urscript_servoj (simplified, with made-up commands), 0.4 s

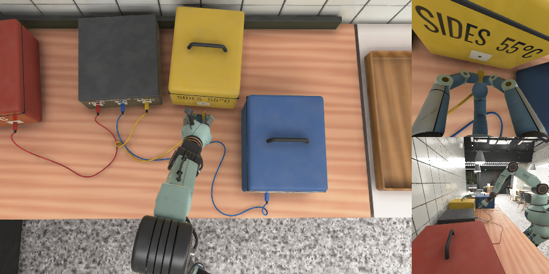R joints -14 42 105 18 -20 81, 631 143 53, 71 9 -70, 7 -100 -5, 13, tips 0 -12 140, 3 10 145, 18 -11 96. Torso joints 280. Base. Camera 377 38 1192, 17 6 -98, 41 -91 2
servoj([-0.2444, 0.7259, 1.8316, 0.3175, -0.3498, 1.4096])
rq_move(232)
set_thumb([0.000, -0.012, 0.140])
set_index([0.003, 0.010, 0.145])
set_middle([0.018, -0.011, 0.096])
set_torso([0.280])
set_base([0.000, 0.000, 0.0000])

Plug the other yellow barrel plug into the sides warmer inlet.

servoj([-0.2168, 0.7300, 1.8149, 0.0547, -0.3216, 1.5849])
rq_move(255)
set_thumb([0.000, -0.001, 0.133])
set_index([-0.002, -0.005, 0.139])
set_middle([0.018, -0.011, 0.095])
set_base([0.000, 0.000, -0.0001])
